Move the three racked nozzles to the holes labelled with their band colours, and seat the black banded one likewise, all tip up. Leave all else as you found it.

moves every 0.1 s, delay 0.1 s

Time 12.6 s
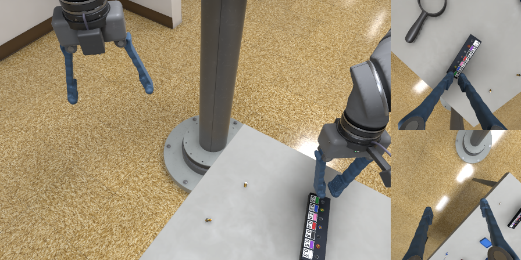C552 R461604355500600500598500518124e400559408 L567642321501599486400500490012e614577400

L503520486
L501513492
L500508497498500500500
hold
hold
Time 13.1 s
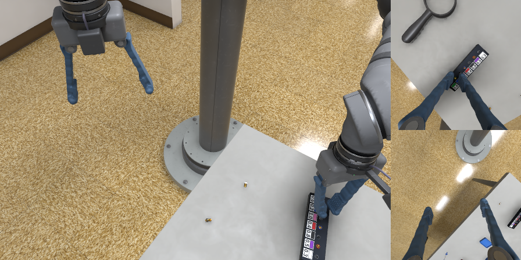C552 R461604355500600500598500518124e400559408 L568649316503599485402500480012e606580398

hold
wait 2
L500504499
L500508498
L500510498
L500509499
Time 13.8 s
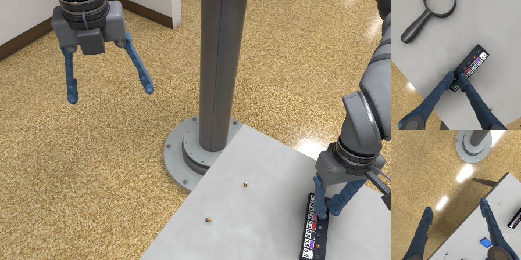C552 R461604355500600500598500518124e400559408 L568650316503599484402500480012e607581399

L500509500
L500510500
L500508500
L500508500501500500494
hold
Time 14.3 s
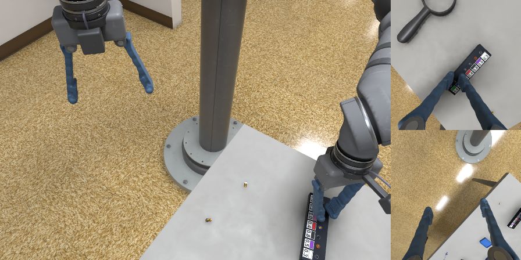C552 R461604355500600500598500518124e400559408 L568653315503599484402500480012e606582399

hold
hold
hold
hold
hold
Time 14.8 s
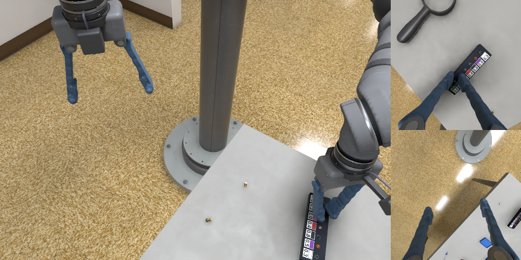C552 R461604355500600500598500518124e400559408 L568653315503599485402500480011e605581398

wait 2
L500503501
L500500501
L500497501
L499495501
L499495500
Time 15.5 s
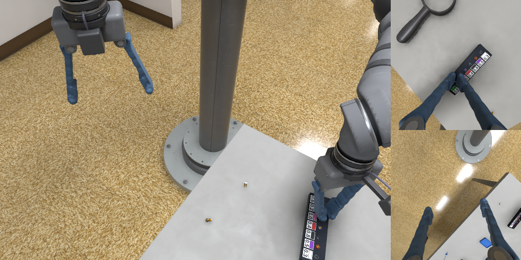C552 R461604355500600500598500518124e400559408 L568653315503599485402500480003e605581398

hold
hold
hold
hold
L500496500
L500492500
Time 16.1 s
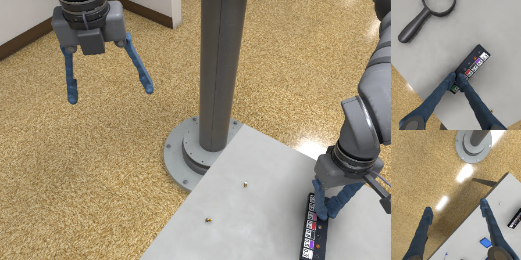C552 R461604355500600500598500518124e400559408 L568652315503599485402500480003e605581398

L501489502
L502490505
L504495510
L505500514
L504504512
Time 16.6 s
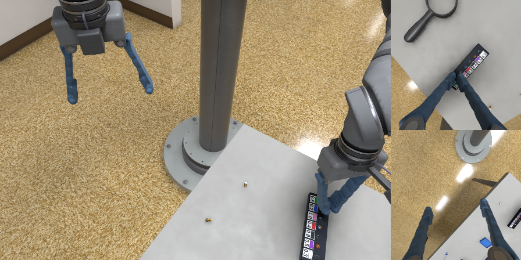C552 R461604355500600500598500518124e400559408 L569648317503599485402500480003e608579399

L502505508
L501505503
L500504501
hold
hold
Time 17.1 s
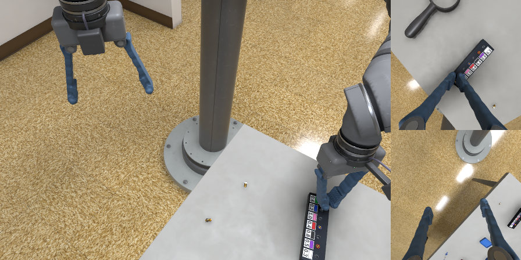C552 R461604355500600500598500518124e400559408 L570650320503599485402500480003e612581400

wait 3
L500501500
L500502500
L500503500
L500503500
L500503500
L500503500
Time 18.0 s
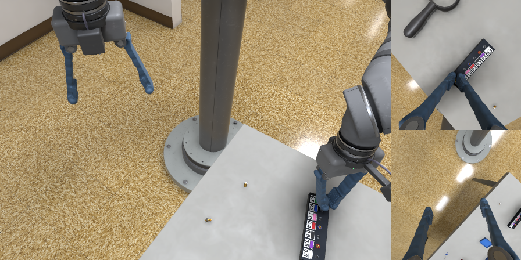C552 R461604355500600500598500518124e400559408 L570651320503599485402500480003e612581400

L500503500
hold
hold
L500500500
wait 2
L500501500
L500503500500500500506
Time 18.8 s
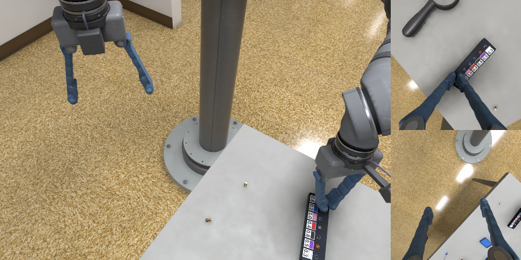C552 R461604355500600500598500518124e400559408 L570652320503599485402500480003e612582400

hold
hold
hold
hold
hold
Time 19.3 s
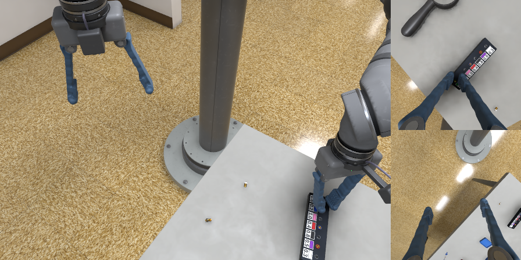C552 R461604355500600500598500518124e400559408 L570653320503599485402500480012e612582400

hold
L500496500
L500493500
L499490497
L498491492
L494493482499500500500
L491495473
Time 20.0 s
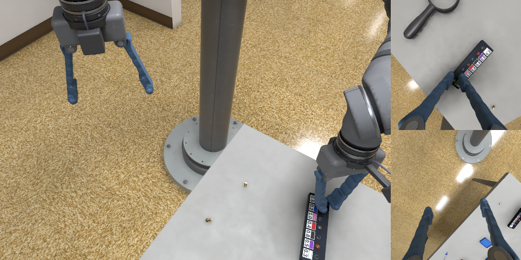C552 R461604355500600500598500518124e400559408 L569649317503599485402500480012e609580399

L489498468498500499500
L490501470
L493502478
L496502486
L498503492
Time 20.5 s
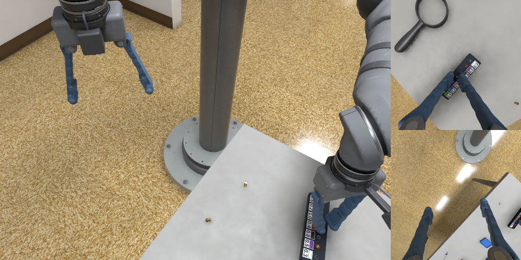C552 R461604355500600500598500518124e400559408 L565649307503599484402500480012e594577396

L499504496
hold
hold
hold
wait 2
L500502500
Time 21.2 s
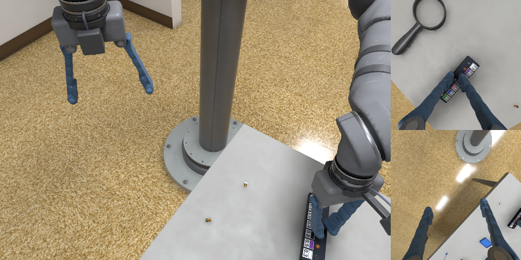C552 R461604355500600500598500518124e400559408 L565650306504599483402500480012e589577395

L500503500
L500505500
L500506500
L500509500
L500510500
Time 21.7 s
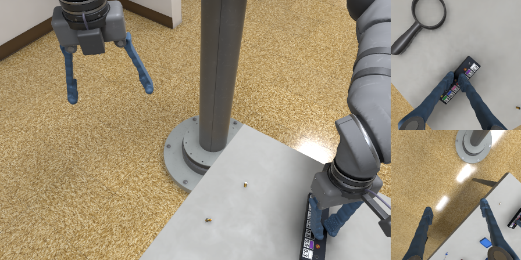C552 R461604355500600500598500518124e400559408 L565652306504599483402500480012e589578395

L500508500
L500508500500499500494
hold
hold
hold
hold
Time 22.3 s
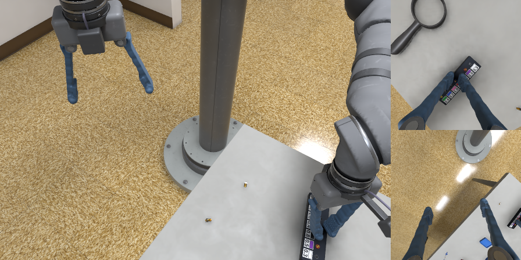C552 R461604355500600500598500518124e400559408 L565653306504599483402500480012e588578396

hold
L500506500
L500503500
L500499500
L500497500
L500495500
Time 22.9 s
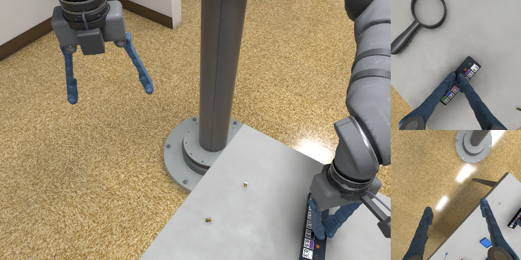C552 R461604355500600500598500518124e400559408 L565653306504599483402500479003e588578395

L500495500
hold
hold
hold
hold
L500496500
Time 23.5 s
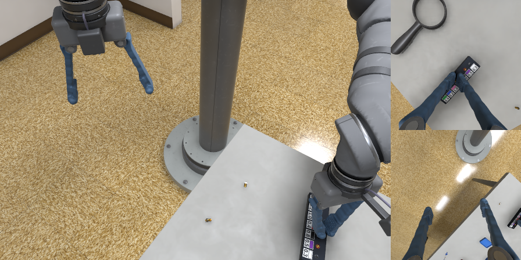C552 R461604355500600500598500518124e400559408 L565652306504599483402500479003e589577395

L500492501
L501489504
L504490510
L507494519
L509499527e548511511
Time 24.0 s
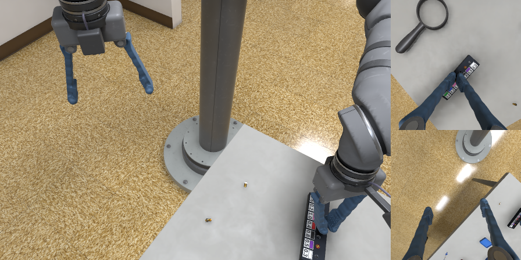C552 R461604355500600500598500518124e400559408 L566648309504598483402500479003e597577396

L508504525
L505506517
L502506508
L501505503
hold
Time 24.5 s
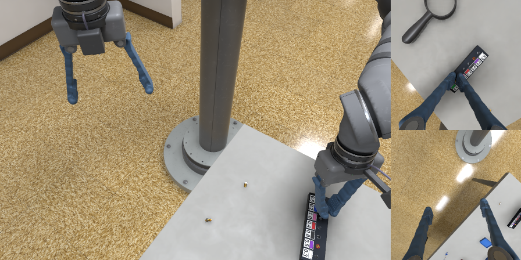C552 R461604355500600500598500518124e400559408 L568650315504598483402500479003e607580399

hold
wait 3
L500501500
L499502500
L499503500
L500503500
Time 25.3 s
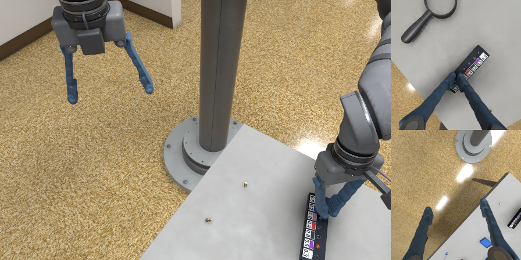C552 R461604355500600500598500518124e400559408 L568650315504599483402500479003e607581399

L500503500
L500503500
L500503500
hold
hold
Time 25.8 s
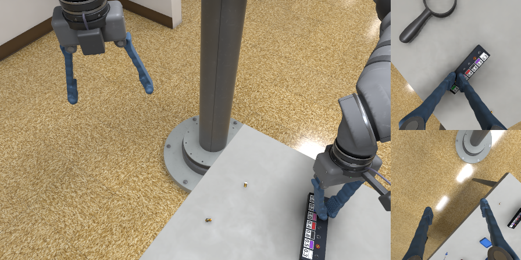C552 R461604355500600500598500518124e400559408 L568652315504599483402500479003e606581399

hold
L500501500
L500503500500500500506
hold
L500502500
hold
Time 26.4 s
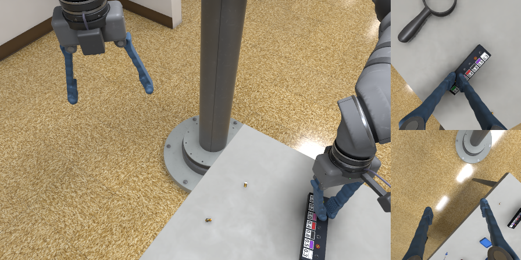C552 R461604355500600500598500518124e400559408 L568653315504599483402500479012e606582399

L500500500
L500496500
L500492499
L499490495498500500500
L496490489497500500500
L492492476494500499500e483490493
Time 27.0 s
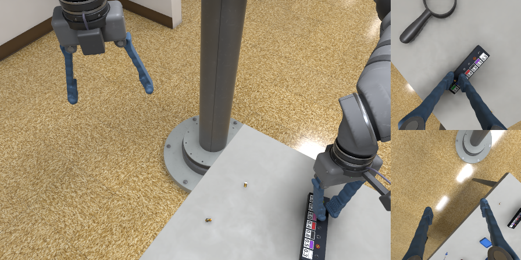C552 R461604355500600500598500518124e400559408 L568651315504598483402500479012e606581399

L488493464491500498500
L486496459489500497500
L487500461489500497500
L490502470491500498500
L494503480494500498500
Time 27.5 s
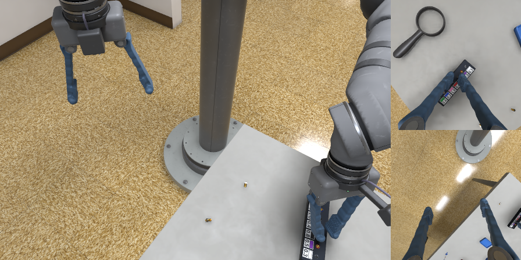C552 R461604355500600500598500518124e400559408 L563648302506596472402500479012e594578396

L497504490496500499500
L499504495
hold
hold
hold
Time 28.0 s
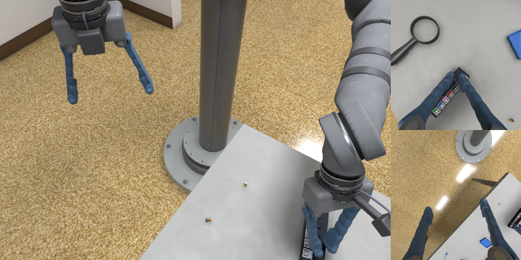C552 R461604355500600500598500518124e400559408 L561650297507594467402500479012e588578396

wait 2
L500502500500501500500
L499504500500502500500
L499506500
L499507500
L500509500
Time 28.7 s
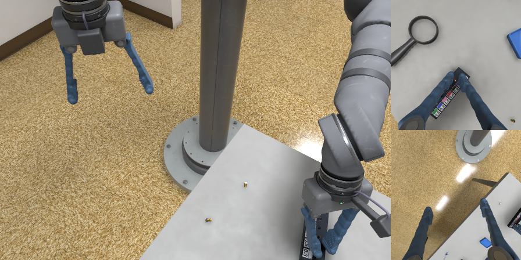C552 R461604355500600500598500518124e400559408 L561651297506594466402500481012e588579396

L500510500
hold
L500508501501500500494
hold
hold
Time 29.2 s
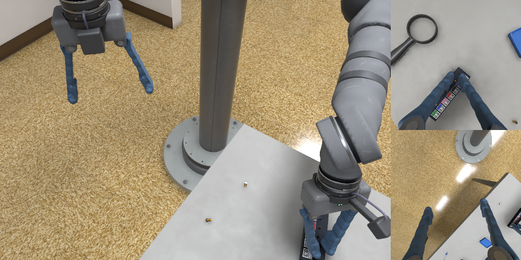C552 R461604355500600500598500518124e400559408 L561652297507594466402500481012e586579396

hold
hold
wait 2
L501503500
L501499500
L501497500
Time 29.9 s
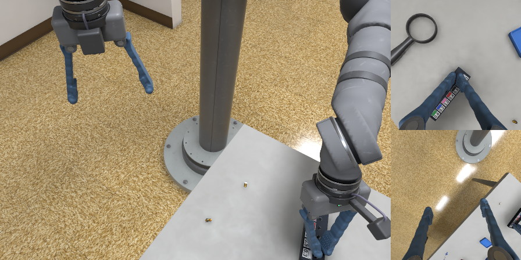C552 R461604355500600500598500518124e400559408 L561652297506594467402500481003e586579396

L501495500
L500495500
hold
hold
hold
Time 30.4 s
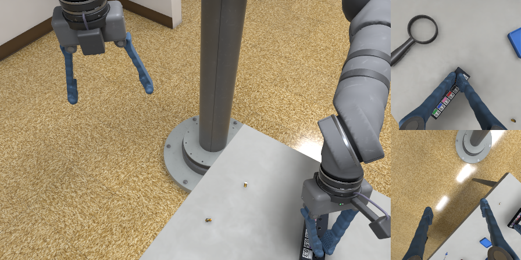C552 R461604355500600500598500518124e400559408 L561651297507594467402500481003e587579396

hold
L500496500
L500492501
L502489504
L503489509
L506493519e541497505
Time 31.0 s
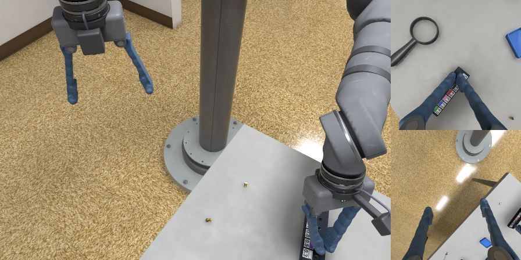C552 R461604355500600500598500518124e400559408 L561649297507594467402500481003e589578396

L509498526e548499508
L508504525e540501508
L505507518
L502507509
L501506503
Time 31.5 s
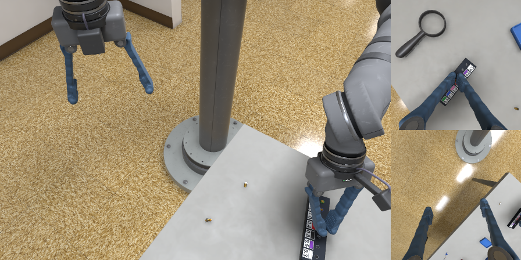C552 R461604355500600500598500518124e400559408 L564648306507594466402500481003e604578397

hold
hold
L500500500
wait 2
L500501500
L500502500
L500503500
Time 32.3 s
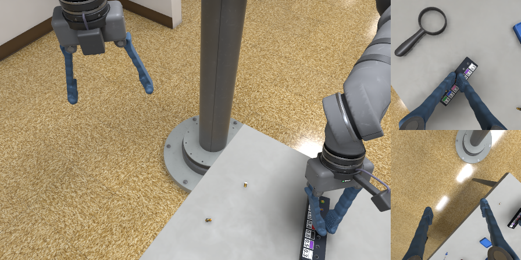C552 R461604355500600500598500518124e400559408 L565650306506594467402500481003e605579398

L500503500
L500503500
L500503500
hold
hold
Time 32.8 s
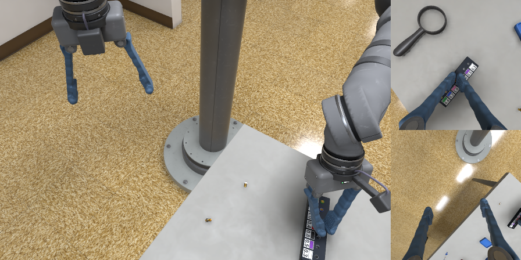C552 R461604355500600500598500518124e400559408 L564651306506594467402500481003e605579398

L500501500
hold
hold
L500502500
L500503500500500500506
L500503500
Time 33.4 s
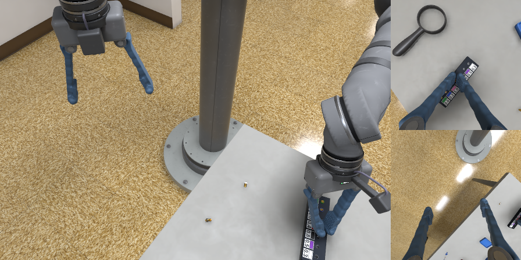C552 R461604355500600500598500518124e400559408 L565651306506594467402500481003e604580398

hold
hold
hold
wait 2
L500496500
L500492500500500500509
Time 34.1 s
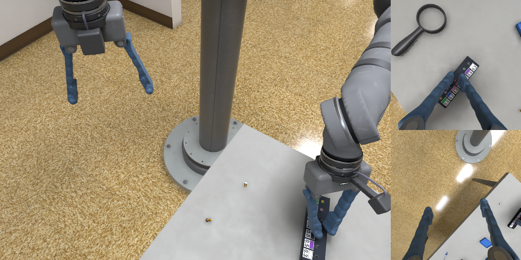C552 R461604355500600500598500518124e400559408 L564652306506594467402500481012e604580398

L499486500499500500500
L495482501
L483476501498501500500
L469471502497502499500
L453474503496503499500
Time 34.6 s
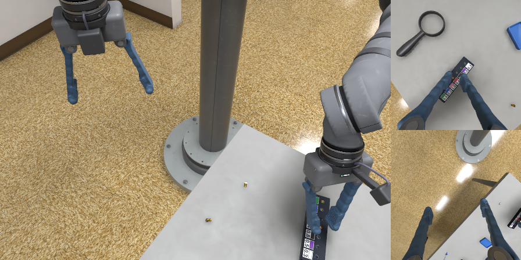C552 R461604355500600500598500518124e400559408 L561645306506594465402500482021e605577397

L442479503495503499500e473484492
L436488504494503499500e466488492
L433494504494503499500e461488493
L433501504494504499500e456492494
L434506504494504499500
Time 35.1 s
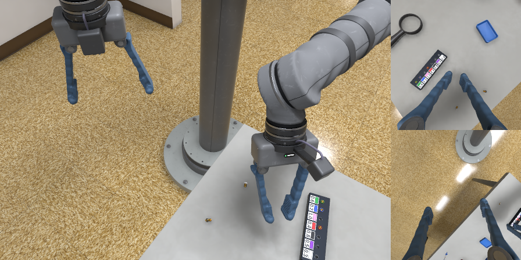C552 R461604355500600500598500518124e400559408 L537638309506590458401500486021e594571395

L436513504494503499500
L440520504495503499500e449507502
L451526503496502500500
L463527502497502500500
L478524502498501500500
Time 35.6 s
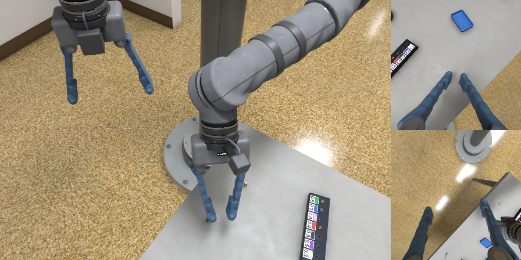C552 R461604355500600500598500518124e400559408 L512645311505587451400500490021e573572395

L488518501
L495511500
L498507500
hold
hold
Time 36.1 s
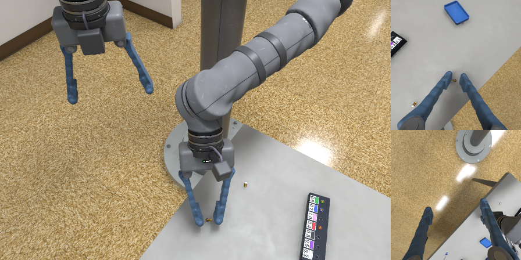C552 R461604355500600500598500518124e400559408 L507652311505587450400500491021e566577397

hold
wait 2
L501505500500499500500
L501509500
L501511501
L500510501
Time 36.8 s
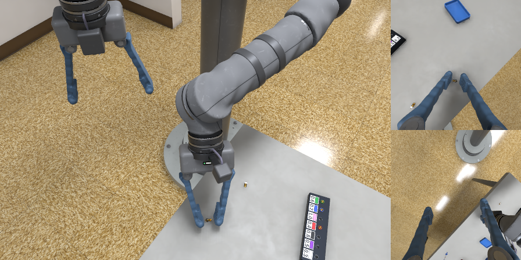C552 R461604355500600500598500518124e400559408 L508654311505587450400500490021e565578398

L500508500
L500505500500500500488
hold
hold
hold
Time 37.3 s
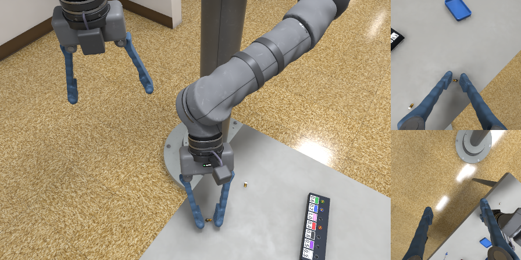C552 R461604355500600500598500518124e400559408 L508656312505587450401500490012e565579398

hold
L500500499
L500496499
L502490500500501500500
L506483501500504500500
L517478504500513500500
L530475507500523500500
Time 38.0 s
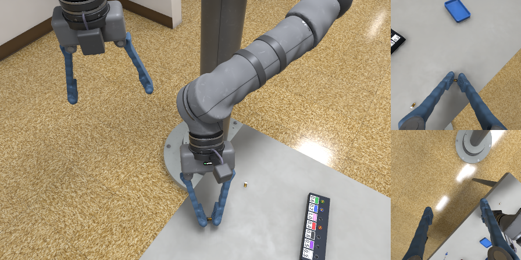C552 R461604355500600500598500518124e400559408 L508653312504586450400500492010e567578397

L543476512500534500500
L552478516501541501500
L558483518501545501500
L560488519501546501500
L561493519500546501500
